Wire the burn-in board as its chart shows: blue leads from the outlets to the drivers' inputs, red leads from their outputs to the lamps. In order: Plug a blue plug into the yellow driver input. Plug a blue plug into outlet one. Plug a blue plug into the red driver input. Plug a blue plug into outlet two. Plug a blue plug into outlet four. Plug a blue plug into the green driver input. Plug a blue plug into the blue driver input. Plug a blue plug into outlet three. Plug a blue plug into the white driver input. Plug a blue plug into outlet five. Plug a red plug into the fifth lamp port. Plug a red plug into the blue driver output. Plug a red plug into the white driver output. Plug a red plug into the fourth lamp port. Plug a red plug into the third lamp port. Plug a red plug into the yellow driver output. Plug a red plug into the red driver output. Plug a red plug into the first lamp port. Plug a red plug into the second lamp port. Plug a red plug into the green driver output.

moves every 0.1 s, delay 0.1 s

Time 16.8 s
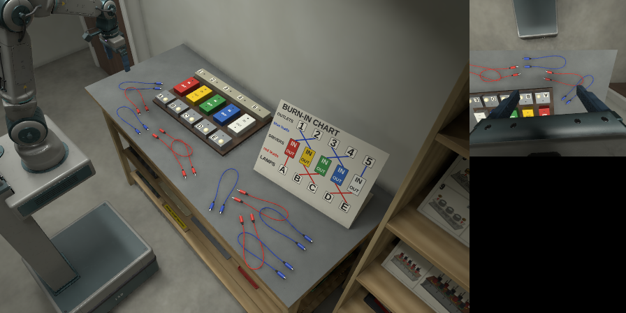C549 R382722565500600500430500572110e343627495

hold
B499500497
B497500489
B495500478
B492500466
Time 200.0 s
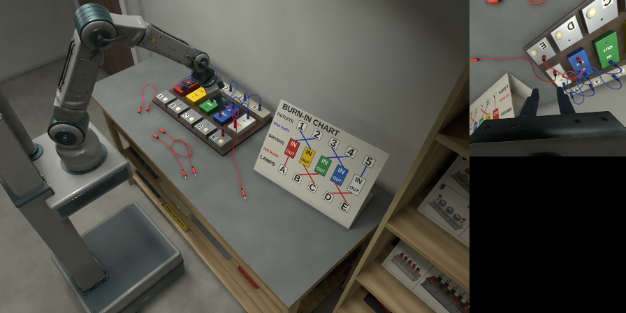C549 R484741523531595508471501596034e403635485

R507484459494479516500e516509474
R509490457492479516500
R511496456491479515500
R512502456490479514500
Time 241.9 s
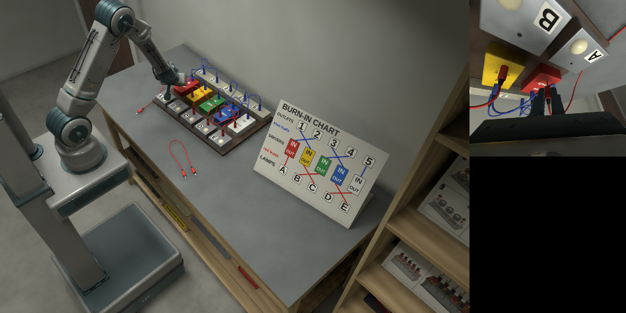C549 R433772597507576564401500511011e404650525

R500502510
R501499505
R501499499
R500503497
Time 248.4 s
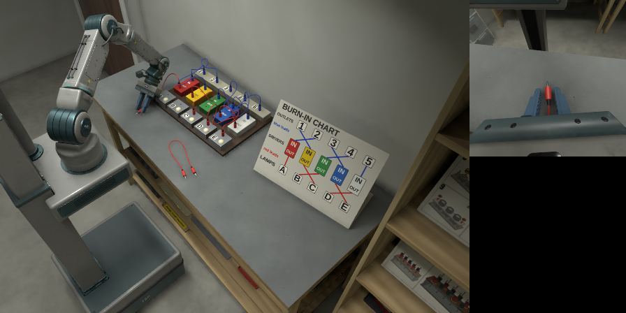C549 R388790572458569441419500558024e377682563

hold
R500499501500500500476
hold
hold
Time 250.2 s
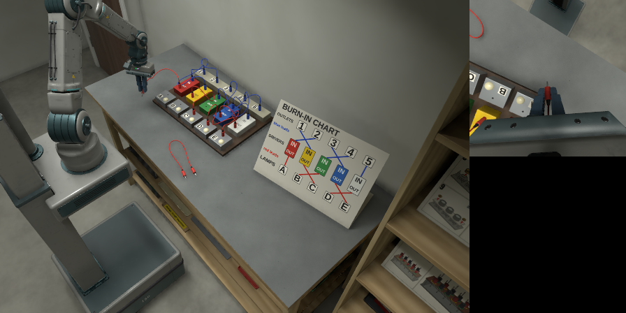C549 R397763576496599488403500525011e365643535

R519477509523487496500
R521479510523487498500
R522481510523487499500
R522486511522488500500e523493476
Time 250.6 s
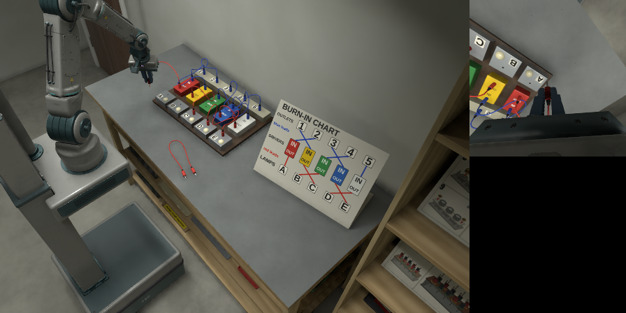C549 R406753581501598521400499506011e370634518

R523491511521489500500e527498483
R521499511520489501500e537503486
R519507508519490502500e546509488
R517515507518490502500
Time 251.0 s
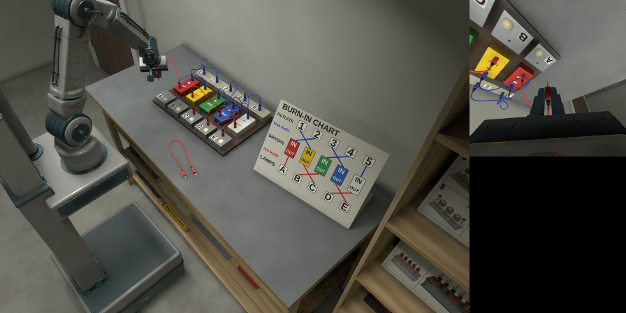C549 R415751585494587548401500489011e382633510

R514526507517491502500
R511536506516492503500
R506536504511494502500
R502529502505497501500
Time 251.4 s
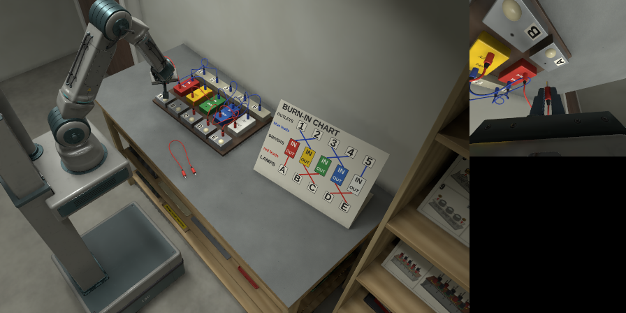C549 R421763587485574565403500478011e406642509

R499516501
R500506500501500500500
hold
hold
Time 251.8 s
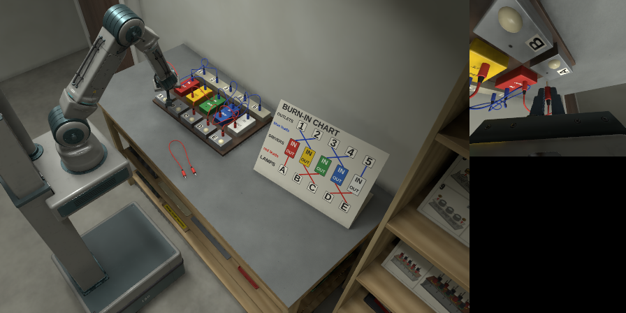C549 R421769587484572567403500476011e414649511

hold
hold
hold
hold
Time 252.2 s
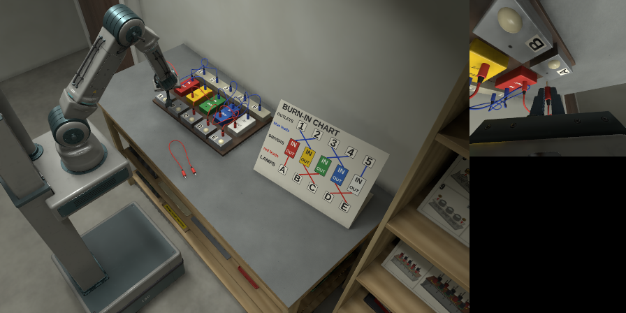C549 R421769587484572567403500476011e414649511

hold
R499506500
R499512500499500500500
R499513500
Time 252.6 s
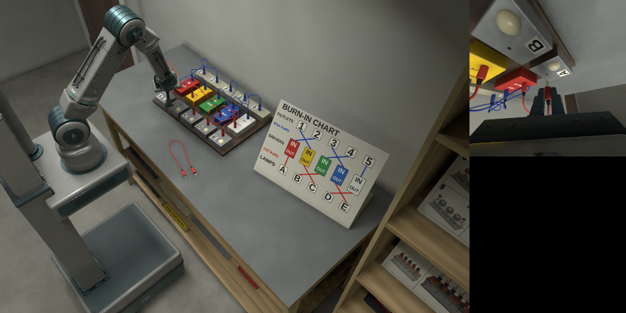C549 R420771587484572567403500476011e414649511

R500510500
R499508500
R500506500
R500504500
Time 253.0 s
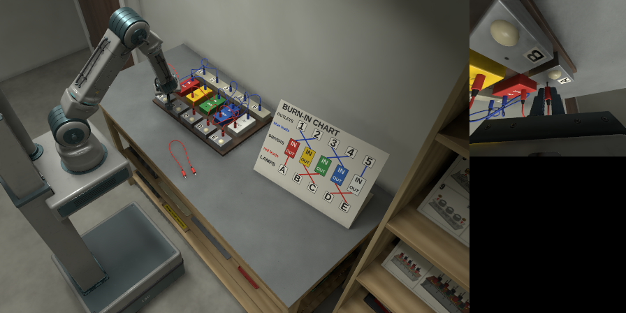C549 R420775588484572567403500476011e416652514

hold
hold
R500505500
R500509500
R500511500
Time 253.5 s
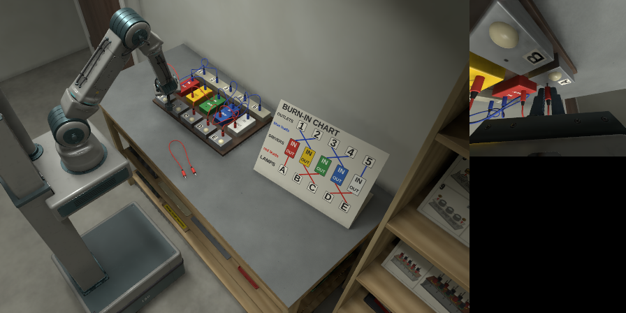C549 R420776588484572567403500476011e417653514

R500511500
R500510500
R500507500
R500503500
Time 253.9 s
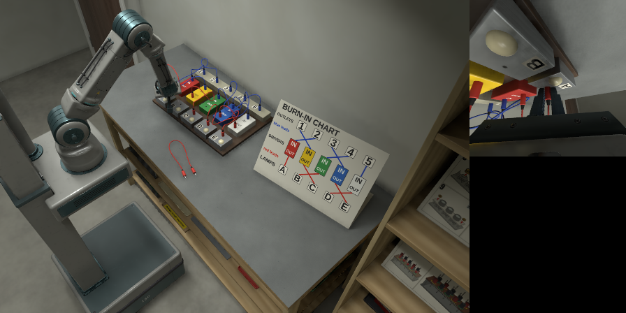C549 R420778588484571568403501476011e418655515

R500500500
R500499500
hold
hold
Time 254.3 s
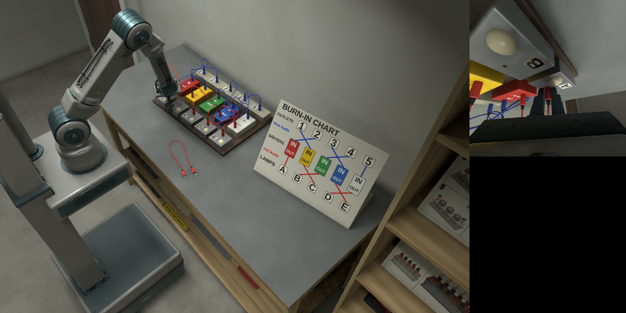C549 R420778588484573567403500476011e418655515

R500499500500500500517
hold
hold
hold
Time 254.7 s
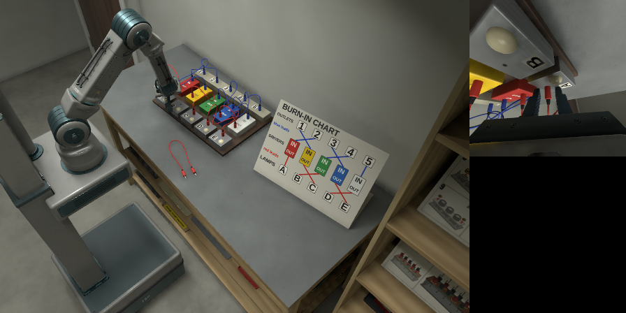C549 R420777588484573567403500476028e418654515

R501496496
R502488489499500500500
R504476481495499499506
R506465474490498498500
R508460471485498496500e448461489
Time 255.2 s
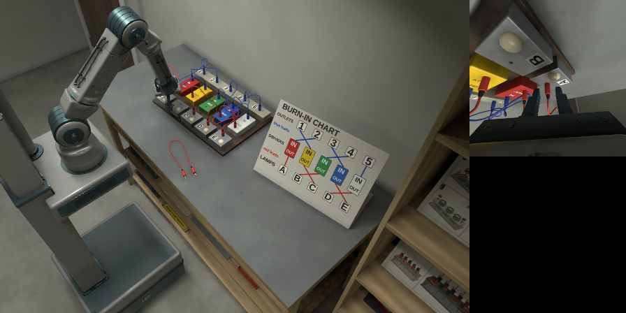C549 R421772583484575565403500476034e414649511

R509460468481497495500e439465497
R509463465479497494500
R513468458478497494500
R516475453477497493500
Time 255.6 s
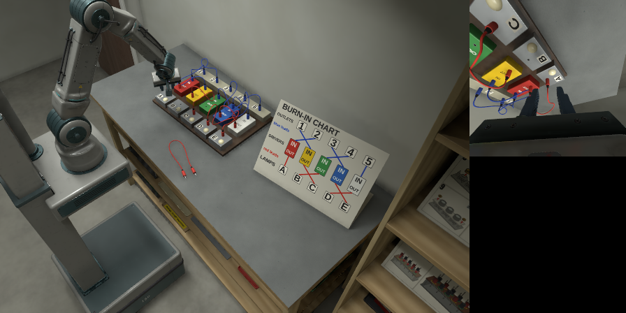C549 R425756570487589544404500472034e392635507

R517483450477497493500
R517491448477497493500
R518498447477497493500
R518504447478497492500
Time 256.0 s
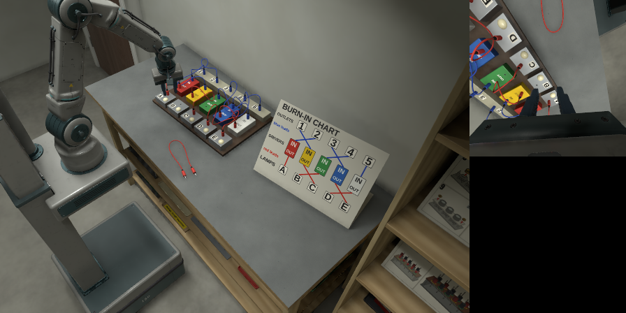C549 R432747549496599513405500468034e381630503

R518509448478497492500
R518513448478497492500
R517517449478496491500
R516521451478496491500e505512531
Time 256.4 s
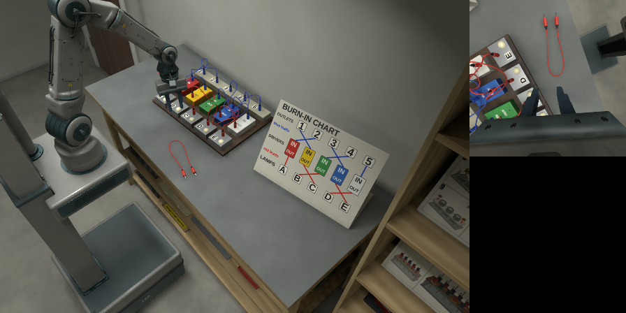C549 R439750527507598482407500464034e381631506

R516523452478497491500e506518540
R516527454478497491500e508526549
R515530455479497491500e508536558
R514533458479497490500e507549567
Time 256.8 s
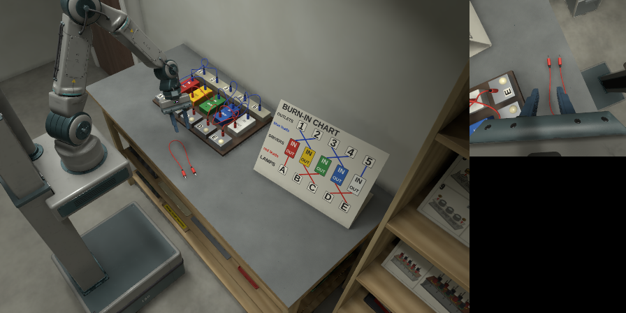C549 R446760507520586454409500459034e384638521

R513536462480497490500e504564573
R511535469482497491500
R507529478485497493500
R503521486490498495500
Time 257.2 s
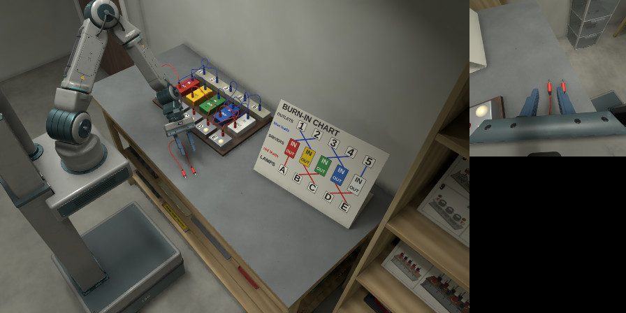C549 R452774491533567433410500456034e386663549

R501511494
hold
hold
R503507495499501500490
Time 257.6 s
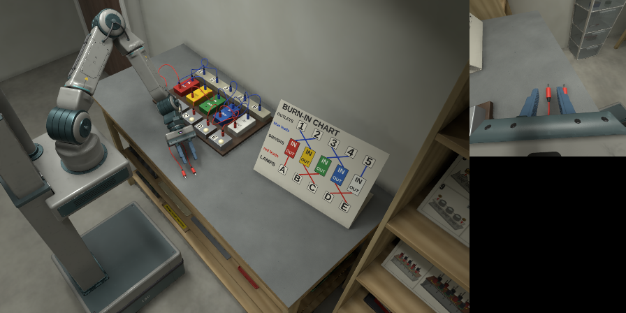C549 R453780487537559428411500454034e385676558

R505515490
R505519490499501500500
R503519494500501500500
R501515498
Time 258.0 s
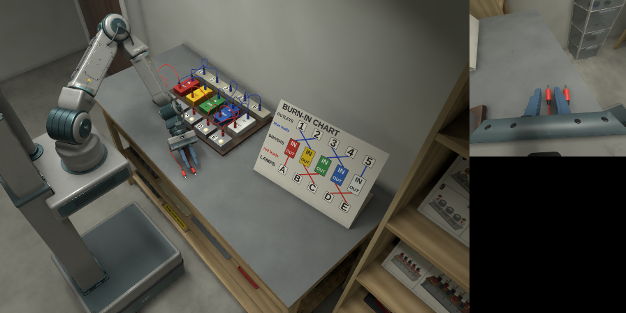C549 R454785484536558427410500455024e388682560

R501511500
R500505500
hold
hold
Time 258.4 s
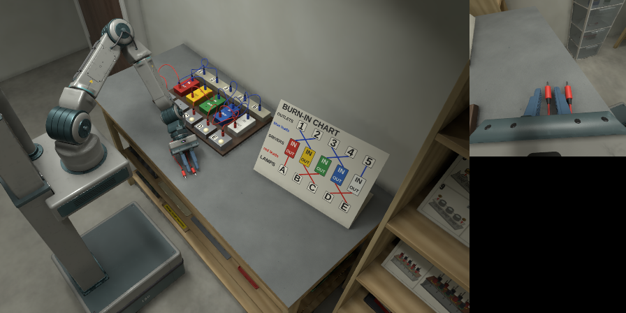C549 R455789484536558427410500456024e390687562

R500501499
R500499499
hold
hold
hold
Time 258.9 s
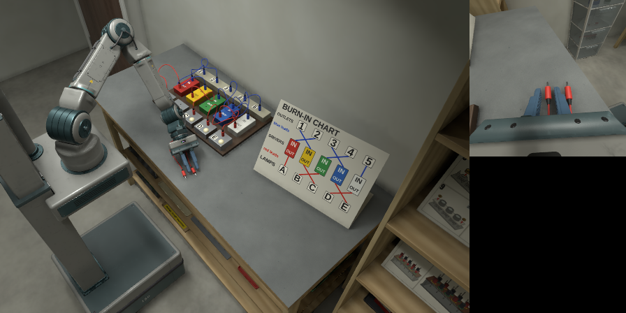C549 R455789484536558427410500456024e390687562

R499500500500500500476
hold
hold
hold
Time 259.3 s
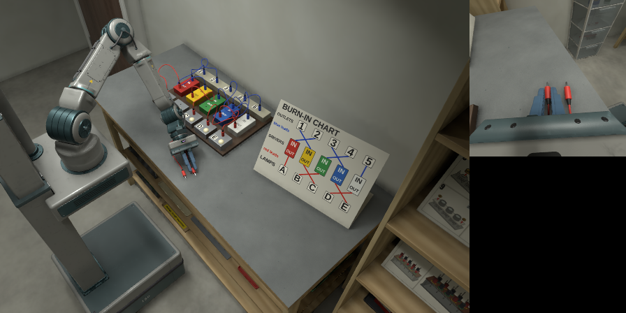C549 R455789484536558427410500456011e390687562

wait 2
R500488502
R499475506
R497464515503500501500
R496458524506500503500
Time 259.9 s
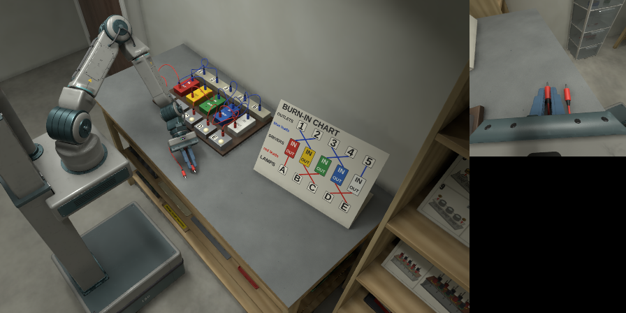C549 R454784485536558427410500456011e388681560

R494457533511501506500
R492461538516501508500
R492465543520501509500
R491468546522501510500
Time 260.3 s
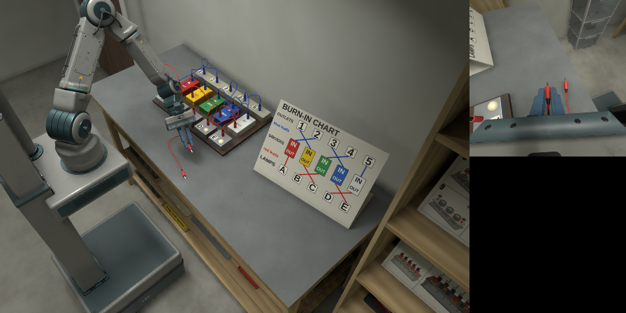C549 R452767498530572437410500456011e385651540

R490471548523501511500
R490474550523501512500
R490478552523501512500
R490481554524501511500
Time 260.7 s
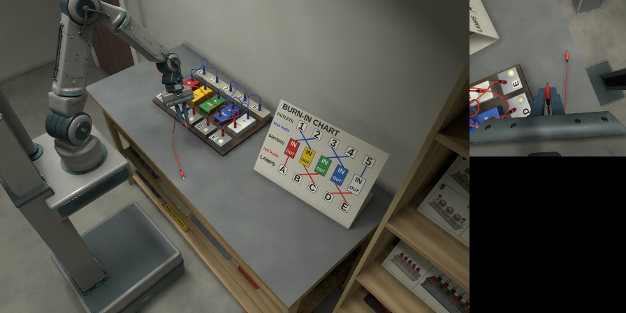C549 R447754518517592464409500457011e383635515

R489485555524501511500
R488489556524500511500e505499491
R489496557524500511500
R489502557524501511500
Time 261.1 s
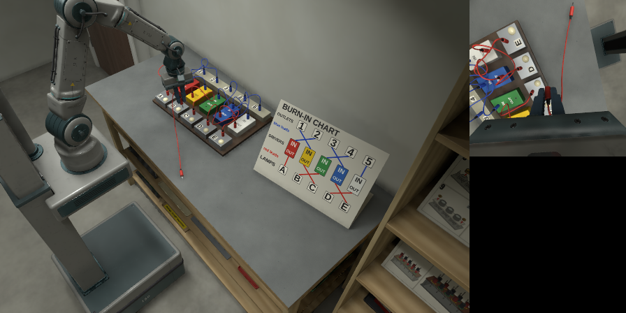C549 R442747541502600496409500458011e384632507

R489513553524501511500
R490524549525501511500
R492537539525501511500
R496545527523501510500
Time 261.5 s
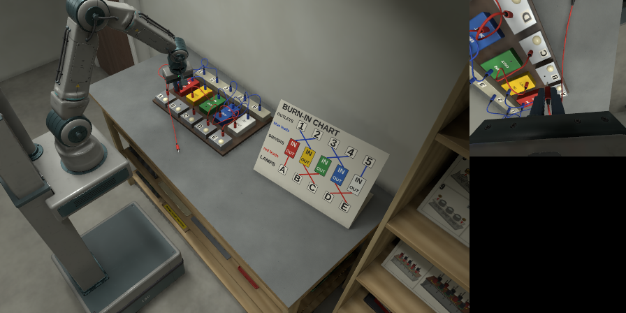C549 R437751563486594530409500459011e394636508

R499541514517501508500
R500531506510501505500
R499517502505501502500e518513499
R499507500
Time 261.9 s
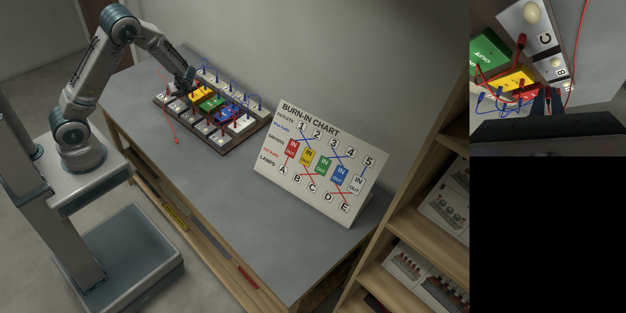C549 R436767571476582552409500459011e414647506

hold
hold
R500507500
R500513500
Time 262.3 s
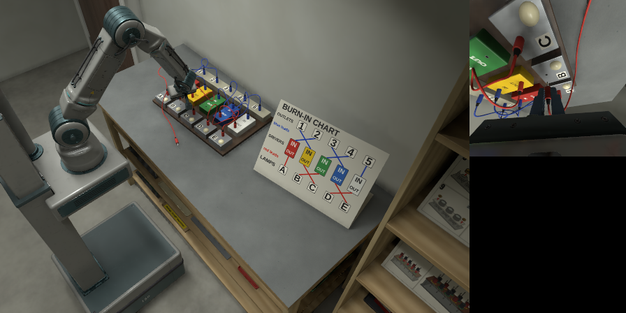C549 R436769571477581553408500460011e415648506

R500513500
R500510500
R500508500
R500507500
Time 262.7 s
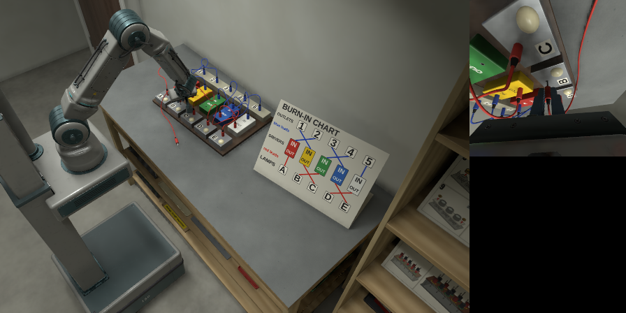C549 R436774571476581553409500460011e418651507

R499506500
hold
hold
hold
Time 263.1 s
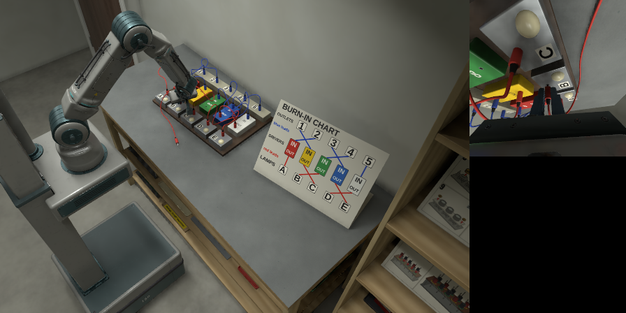C549 R436776571477581554408500460011e420652507

R499505500
R500509500
R500511500
R500512500
R500510500
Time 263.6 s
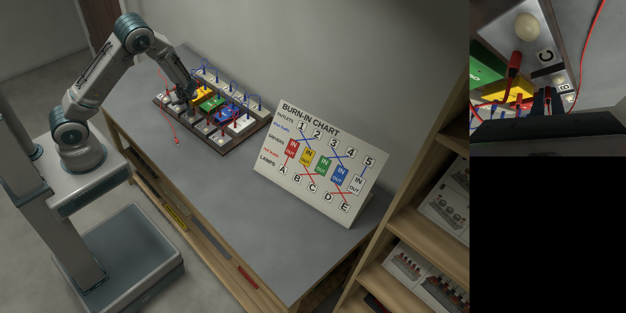C549 R436777571476581554409500460011e421654507

R500509500
R500505500
R500502500
R500501500
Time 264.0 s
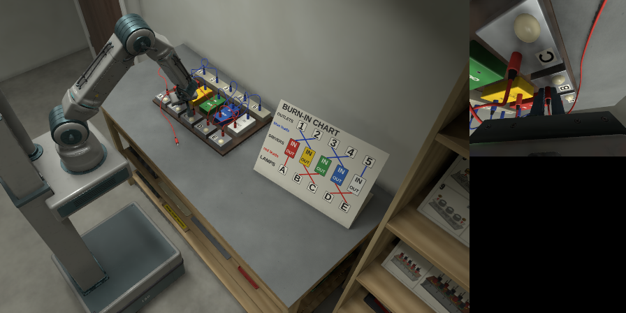C549 R436777571476580554409500460011e422654507

hold
hold
R500501500500500500517
hold
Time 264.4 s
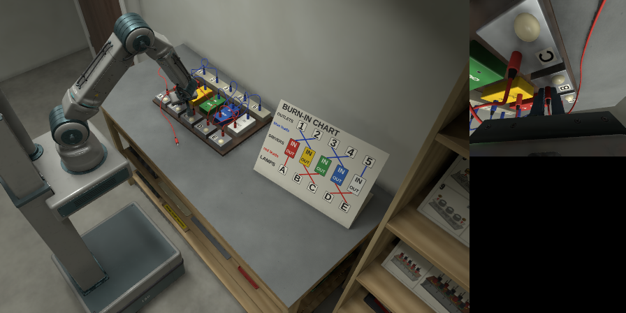C549 R436777571476581554409500460011e421653507

hold
hold
R501495497499500500500
R503487492
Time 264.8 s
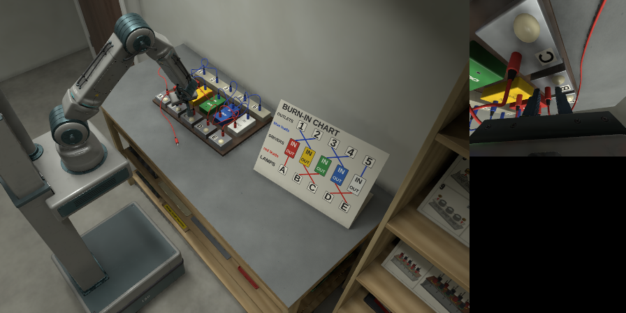C549 R436778571476581554408500460028e421654507

R505476487495500498506
R507465482489499495500
R506458481484499493500
R504456481480499491500
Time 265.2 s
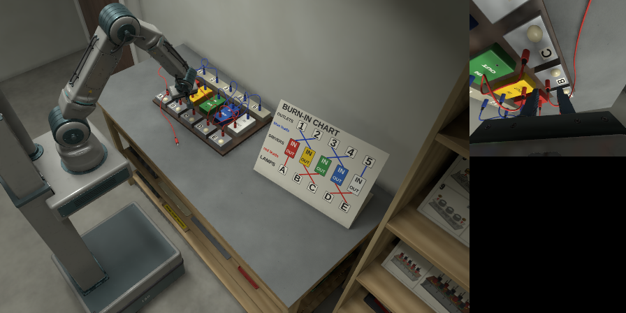C549 R439766565480587545409500459034e412645507

R503457479478498490500
R502459476477498490500
R500465469476499489500
R498474463476499489500
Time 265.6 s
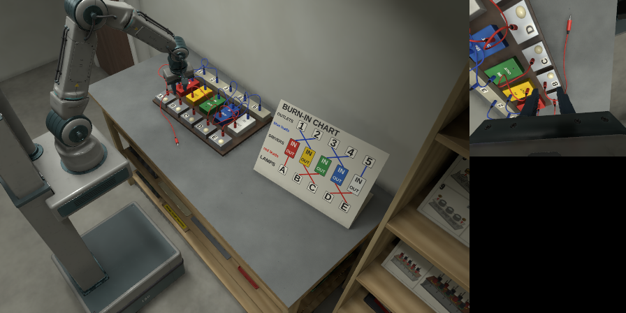C549 R440748555493599515410500457034e390635508

R494489460477499489500
R492507460477499489500
R491523464477498489500
R491534470477498489500e492513537
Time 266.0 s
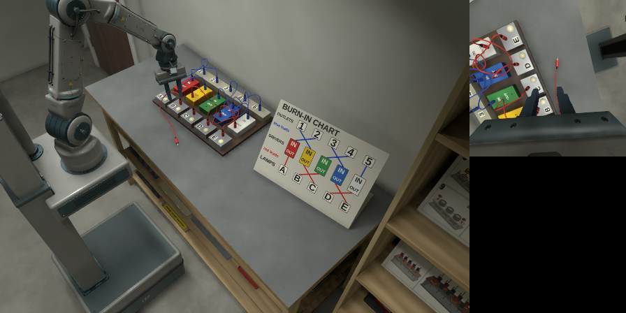C549 R437746539509598483410500456034e379631508

R492541477477498488500
R492545483477498488500
R494547488477499489500
R496547492478499489500
